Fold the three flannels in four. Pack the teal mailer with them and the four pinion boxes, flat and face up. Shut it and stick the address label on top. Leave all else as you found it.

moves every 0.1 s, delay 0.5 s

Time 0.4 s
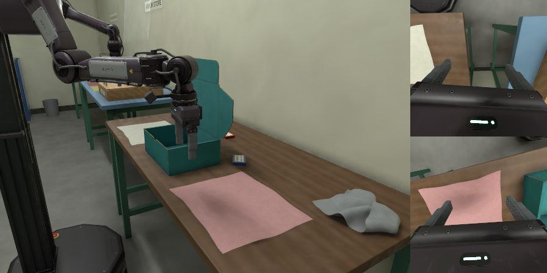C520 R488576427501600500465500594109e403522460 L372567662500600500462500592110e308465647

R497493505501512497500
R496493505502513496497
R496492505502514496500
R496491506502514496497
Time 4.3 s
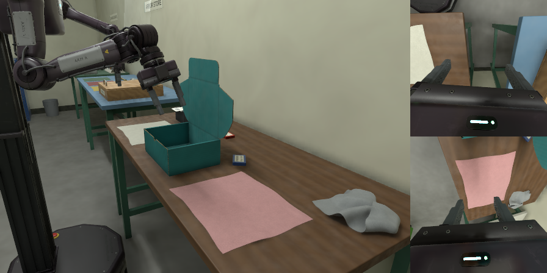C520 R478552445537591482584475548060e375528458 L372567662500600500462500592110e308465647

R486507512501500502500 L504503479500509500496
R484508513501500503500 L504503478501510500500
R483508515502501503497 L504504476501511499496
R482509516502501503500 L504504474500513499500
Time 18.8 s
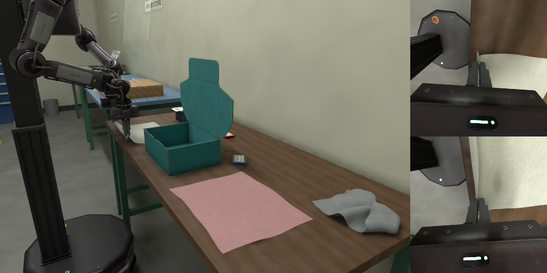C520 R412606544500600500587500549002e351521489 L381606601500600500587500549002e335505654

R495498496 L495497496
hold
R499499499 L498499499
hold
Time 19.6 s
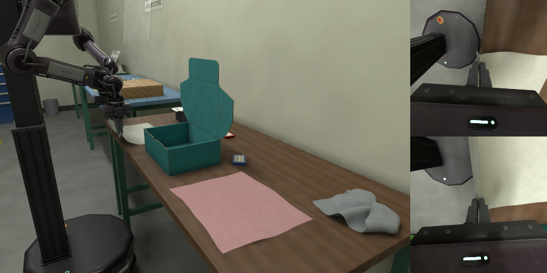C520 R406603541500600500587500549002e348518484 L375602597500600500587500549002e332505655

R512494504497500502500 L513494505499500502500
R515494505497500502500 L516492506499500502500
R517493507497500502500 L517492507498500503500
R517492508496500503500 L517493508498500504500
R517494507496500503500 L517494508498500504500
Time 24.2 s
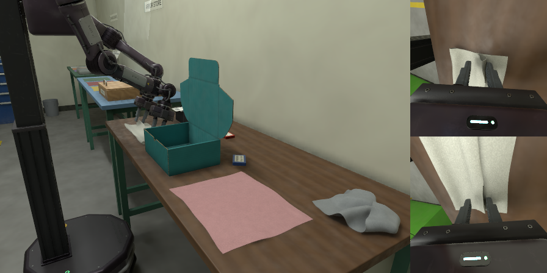C520 R442611559474590464584539538030e401524522 L410611615465592481580540545030e377502632

R494482500502499497500 L498481501e499490512
R494482499502499497500 L497481501e500488513
R494482499504499496500 L496482502501500498500e495487517
R493483498506499496500 L494482503502500496500e489486522
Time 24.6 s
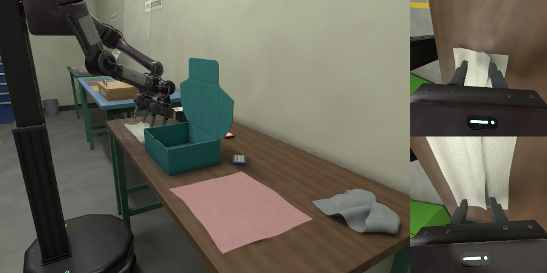C520 R442607560475590464584538538044e401525520 L410607615465591480580540545044e375501635

R491483498508499496500 L490482503504500493500e483484527
R491482499510499495500 L487483503506500491500e478484528
R491482499511499494500 L485482503507500489500e473486527
R491483498511499494500 L485482503507500488500e470488524
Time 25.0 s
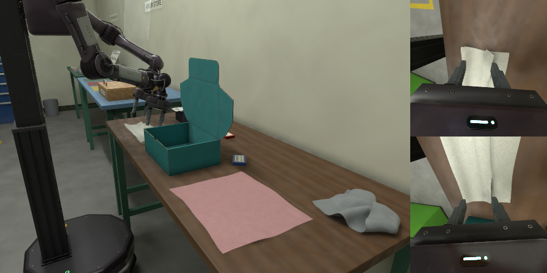C520 R440599560480593468586532540050e400527512 L409599616465592481580540545050e373497642

R491484497511499494500 L486484503507500488500
R492485498510499494500 L487486502506500488500
R494488498508499495500 L489488501505500490500
R495491498506500497500 L492490501504500493500
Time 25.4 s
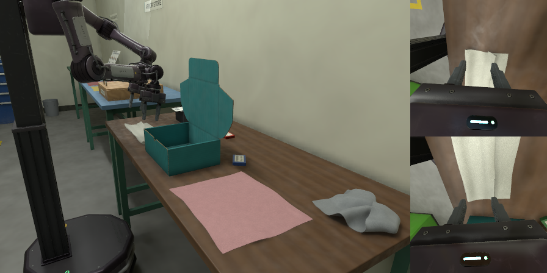C520 R436592560488597480587520545050e396528501 L405592618477596488584526547050e365490654

R497495499503500499500 L496494500502500496500
R500498500501500499500
hold
hold
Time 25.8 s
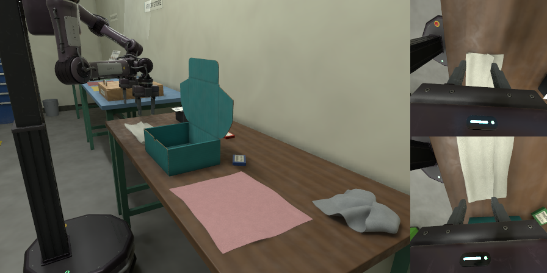C520 R433585559498600496587504549050e387529492 L399585620495600497587506549050e352486664

R499500498
hold
R499502499500500500495 L500502498500500500496
R500506500 L502506497
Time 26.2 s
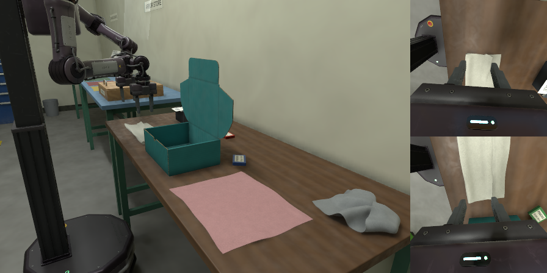C520 R432583559500600500587499549050e384529489 L397583620500600500587500549050e347484666

R501511501500500500491 L504511494501500500491
R501514501 L506514492501500499500
R501517501501500499495 L507517491501500499490
R502519501 L508519490
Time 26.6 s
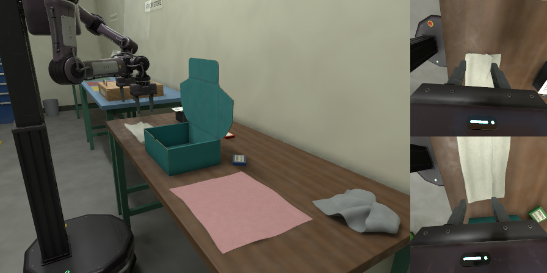C520 R432583559500600500587500549050e384529489 L397583620500600500587500549050e347484666

R502520502501500499495 L509520490500500499495
R502521502 L510521490
R501522502500500498495 L509521490501500499495
R502521502 L509521489501500498500
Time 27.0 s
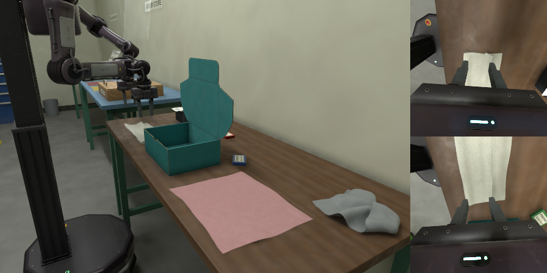C520 R433589560500600500587500549036e380529493 L400589618501600501587499549036e350487664

R502519501501500499495 L508519490501500498495
R501517501 L507517491
R500515501501500499495e498499507 L507514492500500499495e511506489
R502511501e501500503 L505512494
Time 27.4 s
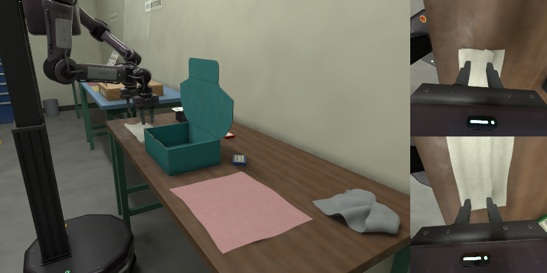C520 R434598561501600501587498549026e373529500 L404598614501600501587498549026e354492659

R502507499e502500502 L503507496
R500503500 L501502497
L500500499
R499499499
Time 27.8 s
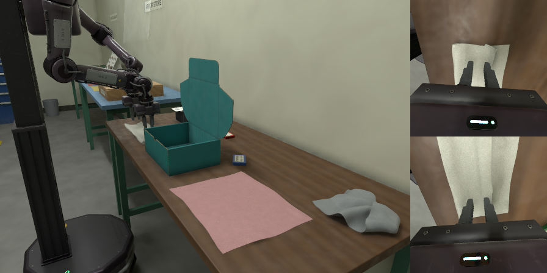C520 R435607562503600502587497549016e369528507 L408607610503600502587496549016e358498653

hold
R500500499 L499500499
R500502499 L500502499
R499504499e503501499 L500504499
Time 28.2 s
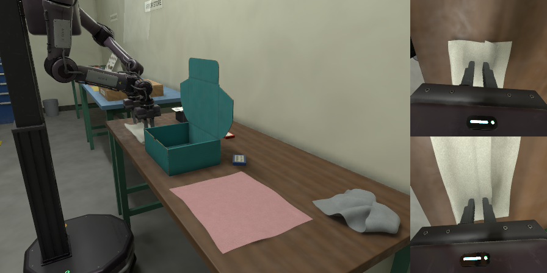C520 R435610562503600502587496549016e369528507 L409610608504600502587496549016e361499651

R499506499e503501497 L499506499
R499507499 L499507499
R499507499 L499506499
R499506499 L499505499
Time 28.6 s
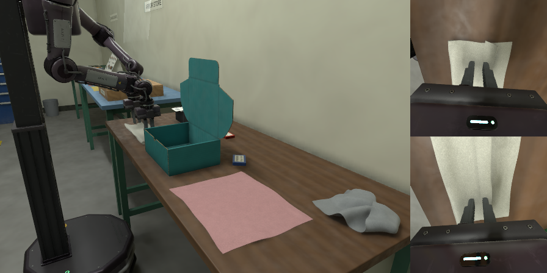C520 R435610562503600502587496549016e369528507 L409610608504600502587496549016e361499651

R499505499 L499505500
R499503500500500500505 L500503500500500500505
R501501500 L501501500
R501500500500500500510 L502500500500500501510
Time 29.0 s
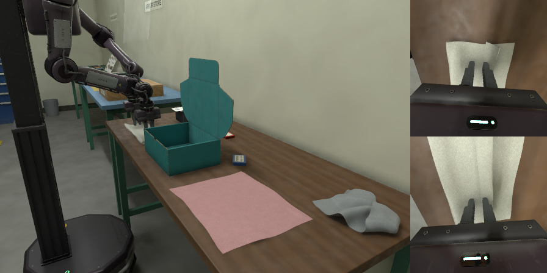C520 R435613562503600502587496549016e369528507 L409613608504600502587496549016e361500649

R502500501 L502499501
R502500501500500501516 L502499501500500500506
R502500501 L502500501500500500500
R502500501500500500514 L502499501500500500505
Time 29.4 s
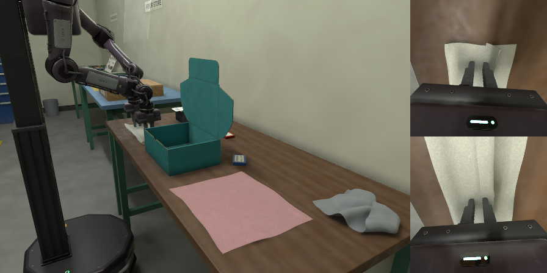C520 R435615562503600502587496549016e369528508 L409615608504600502587496549016e361501648

R502500500499500500500 L502499501
R501500500499500500505 L502500501500500500505
R502500501500500500500 L502499500
R502500501500500500505 L502499500500500501505
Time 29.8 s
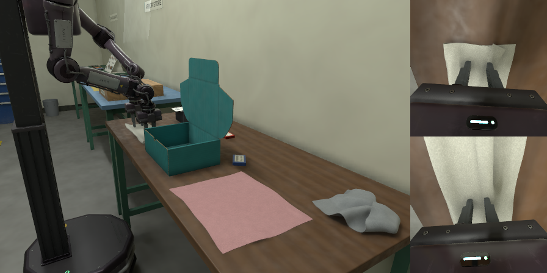C520 R436615563502600502587497549029e371528509 L410615609503600502587497549031e362501648

R502500501 L502500501
R502500501500500500505 L502500501500500500505
R502500501 L502499501
R502500501501500500505 L502499501500500500505
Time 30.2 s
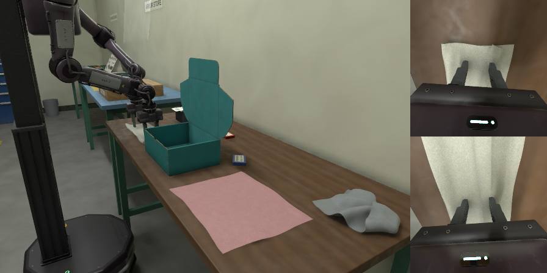C520 R437615563502600501587498549041e372528509 L411615610502600502587497549041e362501648

R502500501e505501500 L502499501
R502500500500500500505 L502500500500500500505
R503500500 L502500500
R502500500500500500505 L502499500500500500505
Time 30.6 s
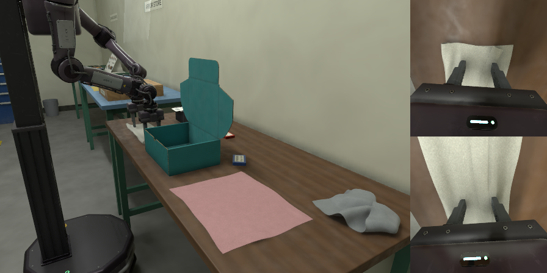C520 R438615564502600501587498549051e373528510 L412615610502600501587498549051e363501647

R502500501 L502499501
R502500501500500500505 L501500501500500500505
R502500501 L501499501
R502500500500500500505 L502499501500500500505
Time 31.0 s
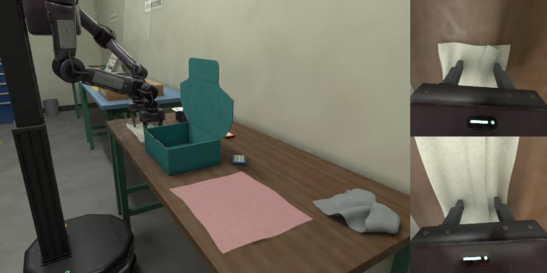C520 R439615565501600501587498549061e375529510 L414615611501600501587498549061e364501647

R502500500 L502500501
R502500500 L501500500
R501500500
hold
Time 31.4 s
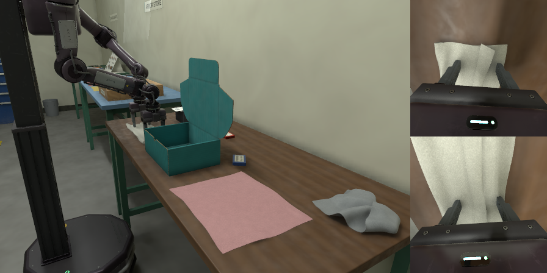C520 R440615565501600501587499549071e376529511 L414615611501600501587498549071e364501646

hold
hold
hold
L500500500
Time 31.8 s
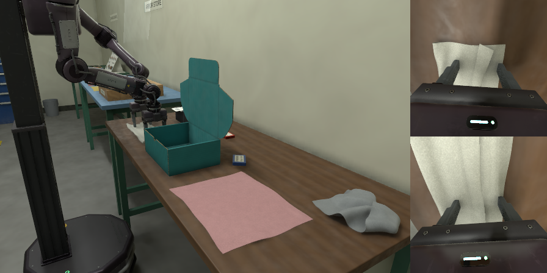C520 R441615566501600500587499549076e377529512 L415615612501600501587499549076e365501646

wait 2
R499495499500500500497 L499494499500500500497
R498489498500500500494 L497489499
R497488497 L496488499500500501494
R496490496500500500486 L494490498499500501487
R494494494 L492493497
R491497492500500501493 L490497495500500500492
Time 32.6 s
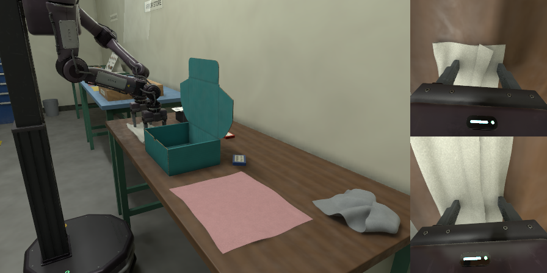C520 R441615566500600500587499549076e377529512 L415615612501600501587499549076e365501646

R488499490 L486499494
R485500487500500500492 L483500493500500500493
R484500487 L482500492
R485499488500500500493 L483500492500500500492e496499503
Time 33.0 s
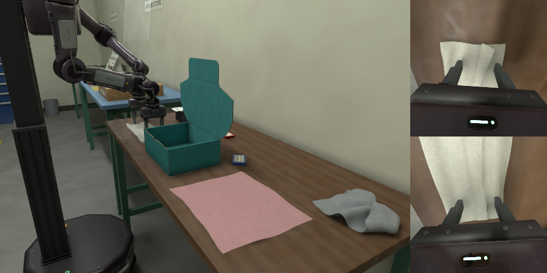C520 R440610565500600500587499549062e376529509 L413610612500600500587500549063e364499649

R489499491 L487499494
R492501493 L492500496
R496503496 L496503498
R499505498 L499505499
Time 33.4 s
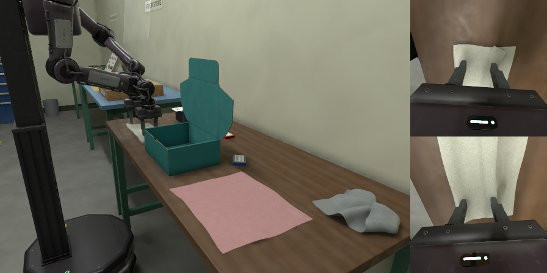C520 R434610560500600500587500549047e371529505 L407610609500600500587500549048e360499651

R500508500 L499508499
R499510500 L499510499
R499509499 L499509499
R499506499 L499506499
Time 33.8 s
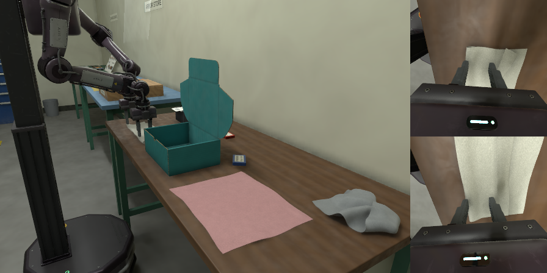C520 R430610557500600500587500549040e367528501 L402610607500600500587500549040e358499652

R499503499
L499501500
hold
R499501499500500500494 L499501500500500500494
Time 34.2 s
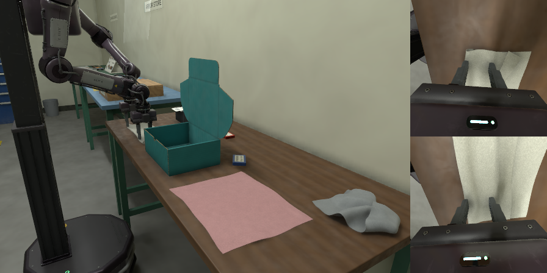C520 R430614557499600500587500549040e367528503 L402614607500600500587500549040e358501651

hold
hold
hold
hold
hold
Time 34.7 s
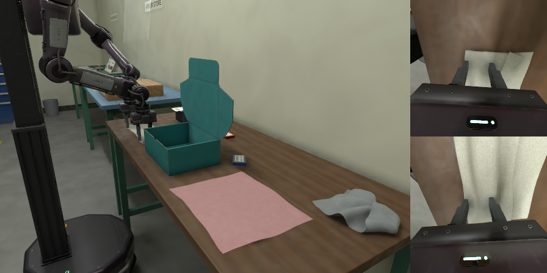C520 R430615557500600500587500549040e366528504 L402615607500600500587500549040e358501650

R499501499500500500495 L499501499500500500495
hold
R499501499500500500495 L499501499500500500495
hold
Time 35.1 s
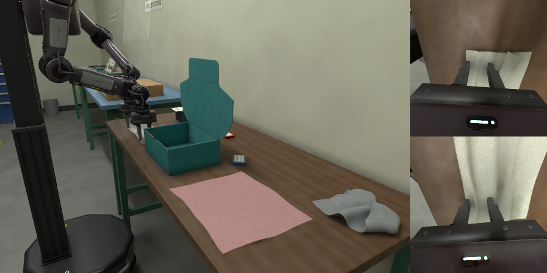C520 R430615557500600500587500549035e366528504 L402615607500600500587500549034e358501650

R499501499500500500495 L499501500500500501494
hold
hold
hold
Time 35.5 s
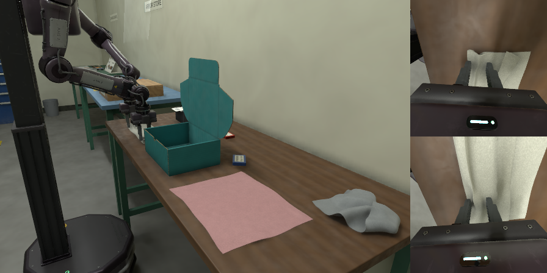C520 R430615557500600500587499549025e366528504 L402615607501600500587500549025e358501650

R498501499500500501494 L499501500500500500495
hold
hold
hold
R499501499500500500496 L499501499500500500494
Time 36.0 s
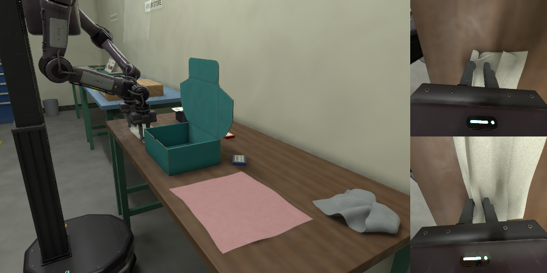C520 R430615557500600501587499549020e366528504 L402615607500600500587500549020e359501650

hold
hold
hold
R499501499500499500495 L499501500500500500497
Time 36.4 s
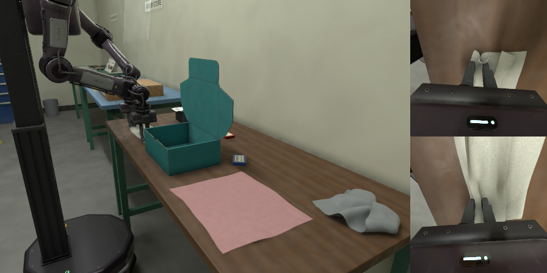C520 R430615557500600501587500549014e366528504 L403615607500600500587500549015e359501650

hold
hold
hold
R498501499499500500495
hold
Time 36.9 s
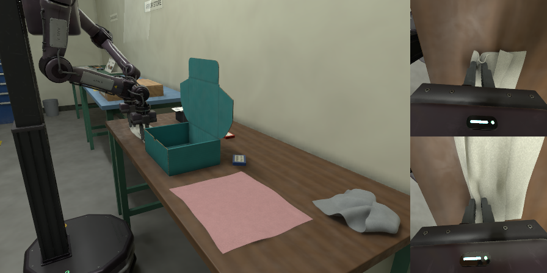C520 R430615557500600501587500549012e366528504 L403615607500600500587500549010e359501650

hold
R499501498
hold
hold
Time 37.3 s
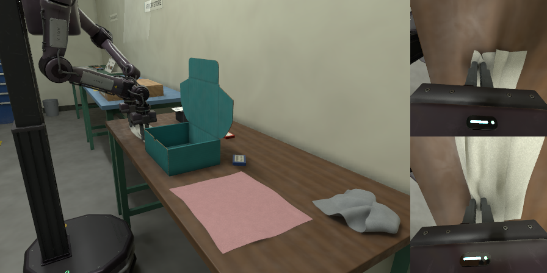C520 R430615557500600501587500549009e366528504 L402615607500600500587500549006e359501650

hold
L499501500501499500500
hold
hold
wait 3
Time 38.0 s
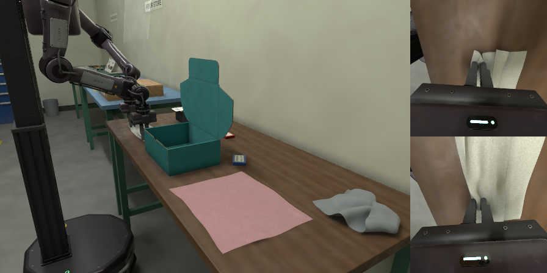C520 R430615557500600500587500549009e367528504 L402615607500600500587500549006e359501650

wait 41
R501497499 L501497501
R502492500 L503492502
R504486502 L505486503500500500495
R505483503 L505483503
R506481503 L505481503
R506480503 L506479504
R506480503 L506480503
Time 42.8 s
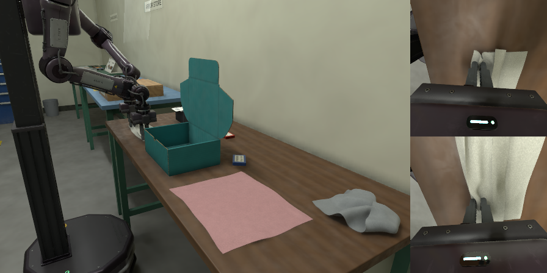C520 R430615557500600500587500549009e367528504 L403615607500600500587500549005e359501650

R506481503 L506481503
R507481503 L507481503
R507480504 L507481503
R507481503 L507480504
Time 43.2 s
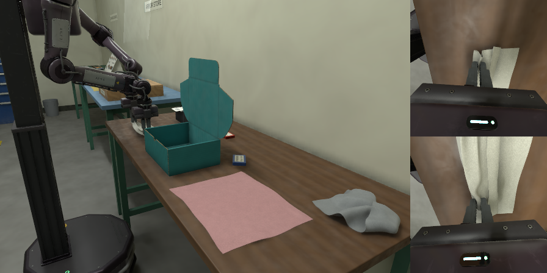C520 R433608558500600500587500549009e369528502 L405608609500600500587500549004e359498652

R508480504 L507480504e506488505
R507481503 L507481504e506489504
R506482503 L506482503
R505485502 L505485503
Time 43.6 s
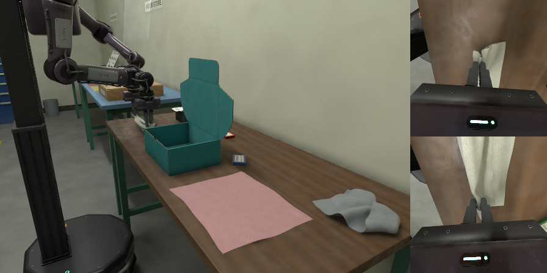C520 R436599560500600500587500549009e374529499 L408599610500600500587500549003e359495655

R504488502 L504488502
R502494501 L502493501
hold
hold
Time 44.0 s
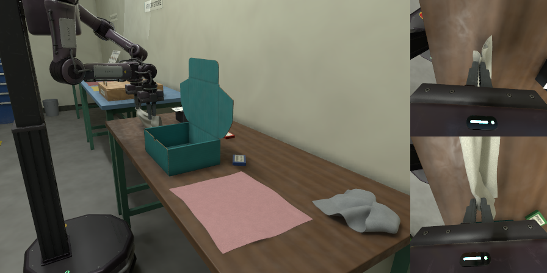C520 R439591562500600500587500549009e380530498 L412591612500600500587500549003e361490657

hold
hold
hold
hold
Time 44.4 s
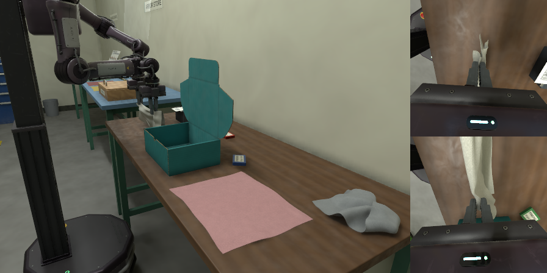C520 R441586563500600500587500549009e384530497 L414586614500600500587500549003e361488658

hold
R496502500501500499500 L495503500501500498500
R492506501502500497500 L491507500502500497500
R488509501503500495500 L487509501503500495500
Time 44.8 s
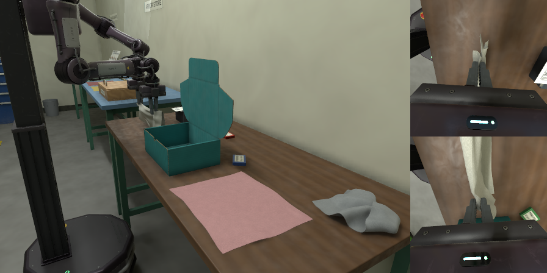C520 R441586563500600500587500549009e384530497 L414586614500600500587500549003e362488658

R486511501504500494500 L485510501503500494500
R485512501504500494500 L484512501504500494500
R485513501504500493500e480497493 L485513500504500494500
R486513499504500493500 L486513498504500493500
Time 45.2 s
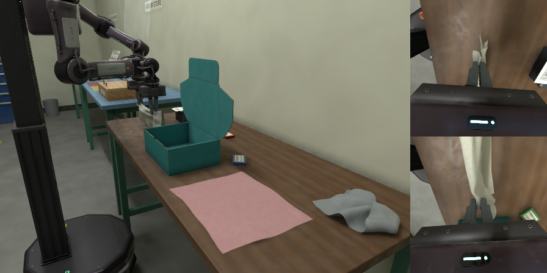C520 R441586563500600500587499549009e383530497 L413586614501600501587499549003e361489658

R487513496504500494500 L486514497504500493500
R486514495504500493500 L485514496504500493500
R485515495504500492500 L485514495504500492500
R484514495504500493500 L485514494504500492500
